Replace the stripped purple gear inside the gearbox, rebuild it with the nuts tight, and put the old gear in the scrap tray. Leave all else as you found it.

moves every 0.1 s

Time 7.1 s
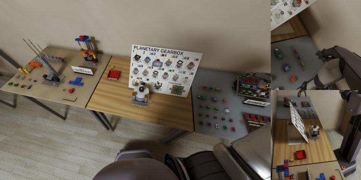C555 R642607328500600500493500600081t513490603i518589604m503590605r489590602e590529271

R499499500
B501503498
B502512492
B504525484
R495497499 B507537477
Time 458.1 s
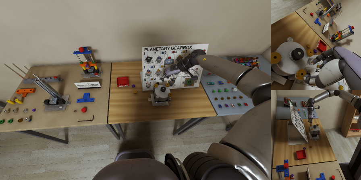C555 R550624352501600500401501513021t512516604i513562606m505536562r492534555e594560287

R461502503500431501500
R461507502500431501500
R461510501500431501500
R462511501500431500500
R462511501500431500500
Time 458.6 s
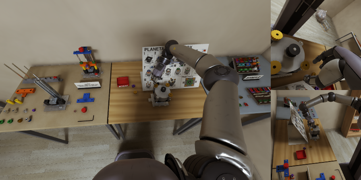C555 R534627353500600500442500418021t512516604i513562606m505536562r492534555e566565306

R462510501500431500500
R462510501499431500500
R462510501500432499500
R461510501500432499500
R462511502500431500500
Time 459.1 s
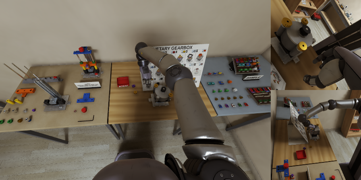C555 R520631354500600500527500404021t512516604i513562606m505536562r492534555e538570310

R464513502500431500500
R466516502500431500500
R470522502500431500500
R475526501500431500500
R483530500500433500500
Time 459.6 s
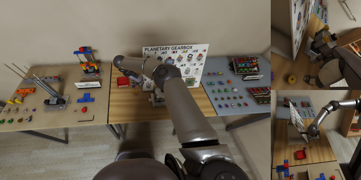C555 R506638355500600500596500471021t512516604i513562606m505536562r492534555e529567309

R490532499500436500500
R496529498500445500500
R498523498500456500500
R499514498500473500500
R499507498500486500500
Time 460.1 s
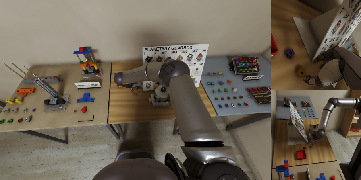C555 R503651355500600500585500552021t512516604i513562606m505536562r492534555e535563310

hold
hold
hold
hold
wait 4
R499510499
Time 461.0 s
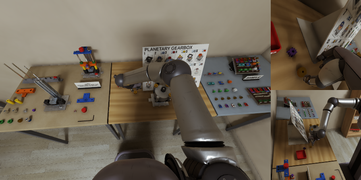C555 R503652355500600500583500556021t512516604i513562606m505536562r492534555e535563310

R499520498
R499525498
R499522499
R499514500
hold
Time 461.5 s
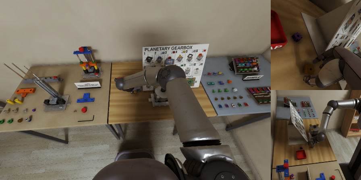C555 R503660355500600500583500556021t512516604i513562606m505536562r492534555e533569310

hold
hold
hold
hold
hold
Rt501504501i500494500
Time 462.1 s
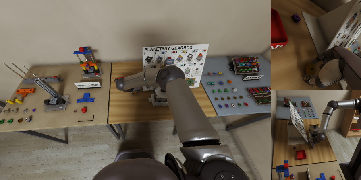C555 R503660355500600500583500556021t512516604i513562606m505536562r492534555e533569310

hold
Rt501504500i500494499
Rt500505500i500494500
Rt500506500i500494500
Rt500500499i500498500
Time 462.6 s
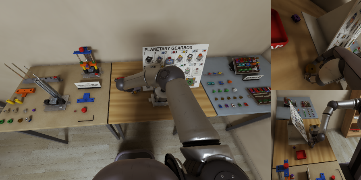C555 R503660355500600500583500556012t513521605i513556606m505536562r492534555e533569310

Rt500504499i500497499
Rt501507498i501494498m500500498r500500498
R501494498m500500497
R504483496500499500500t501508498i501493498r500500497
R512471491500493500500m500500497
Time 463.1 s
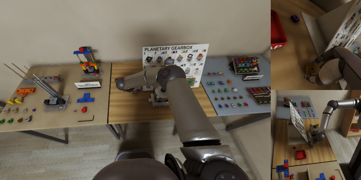C555 R503659354500600500583500556012t513521604i513555605m505536560r492534553e534568310

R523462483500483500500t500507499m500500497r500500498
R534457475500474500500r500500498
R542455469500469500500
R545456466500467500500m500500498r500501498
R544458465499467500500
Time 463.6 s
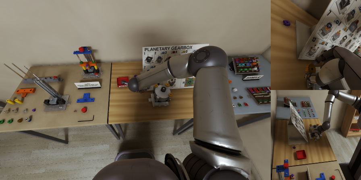C555 R517642346500600501559499580011t512521605i513555605m505536557r492534550e554547306

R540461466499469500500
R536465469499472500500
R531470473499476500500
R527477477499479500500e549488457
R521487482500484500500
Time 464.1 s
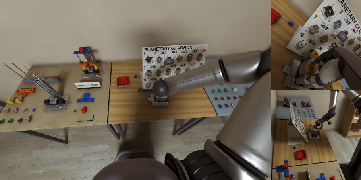C555 R532628334500600500524500597011t512521605i513555605m505536555r492535550e579534288

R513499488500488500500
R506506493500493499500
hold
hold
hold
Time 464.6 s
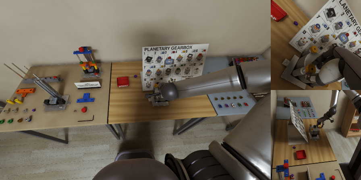C555 R536628331500600500513500599011t512521605i513555605m505536555r492535550e585535284

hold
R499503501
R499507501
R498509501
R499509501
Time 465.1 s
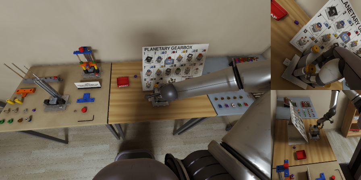C555 R536631331500600500513500599011t512521605i513555605m505536555r492535550e585536285

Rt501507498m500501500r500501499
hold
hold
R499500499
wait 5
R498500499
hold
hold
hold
